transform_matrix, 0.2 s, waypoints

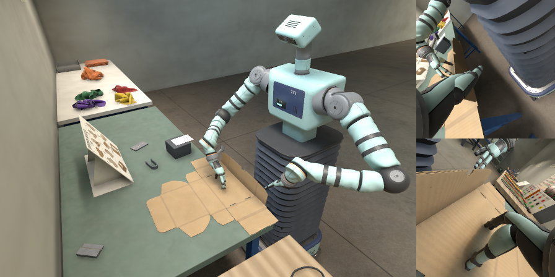R 431 -46 794, 1 1 -100, 9 100 1, 75, tips 13 -4 105, 17 82 107, 3 87 104. L 281 216 824, -3 21 -98, -16 96 21, 25, tips 47 -87 62, 22 -120 82, 4 -129 86. Base. Camera 908 751 1576, -41 -77 -50, -87 49 -4
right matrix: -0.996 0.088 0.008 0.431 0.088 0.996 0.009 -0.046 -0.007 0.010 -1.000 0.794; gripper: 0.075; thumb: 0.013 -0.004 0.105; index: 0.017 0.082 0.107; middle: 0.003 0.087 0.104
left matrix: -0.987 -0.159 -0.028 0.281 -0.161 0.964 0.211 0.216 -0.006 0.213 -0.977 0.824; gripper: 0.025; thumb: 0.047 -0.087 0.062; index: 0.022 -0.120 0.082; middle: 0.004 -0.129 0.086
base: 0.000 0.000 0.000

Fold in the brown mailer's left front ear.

right matrix: -0.996 0.087 0.002 0.430 0.087 0.996 -0.005 -0.048 -0.002 -0.005 -1.000 0.787; gripper: 0.060; thumb: 0.013 0.000 0.106; index: 0.017 0.082 0.106; middle: 0.004 0.085 0.106
left matrix: -0.990 -0.138 -0.041 0.293 -0.143 0.952 0.271 0.236 0.002 0.274 -0.962 0.817
